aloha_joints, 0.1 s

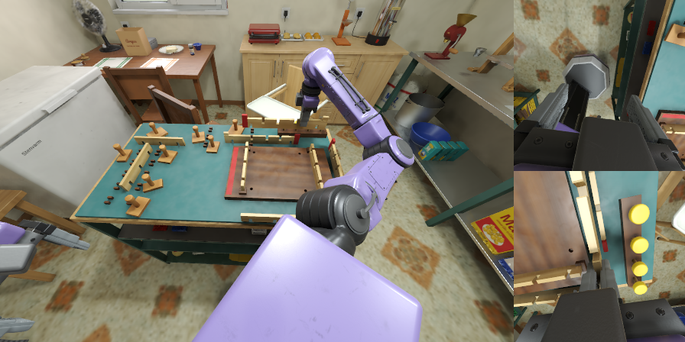R joints 124 110 80 97 -39 -149 11, 305 -636 145, 1 -1 -100, 58 -82 1, 9. L joints 158 33 52 117 -9 -95 116, 370 110 251, 0 0 -100, 48 -88 0, 94. Torso joints 673. Base. Head -52 52. Camera 96 -60 563, 38 -49 -78, -79 -61 0
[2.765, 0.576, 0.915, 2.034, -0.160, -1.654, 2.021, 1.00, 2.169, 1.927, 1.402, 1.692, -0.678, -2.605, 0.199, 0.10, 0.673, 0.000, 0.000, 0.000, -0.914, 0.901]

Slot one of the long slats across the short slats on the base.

[2.766, 0.577, 0.915, 2.034, -0.161, -1.653, 2.021, 1.00, 2.024, 2.076, 1.481, 1.979, -0.643, -2.531, 0.285, 0.00, 0.673, 0.000, 0.000, 0.000, -0.913, 0.900]
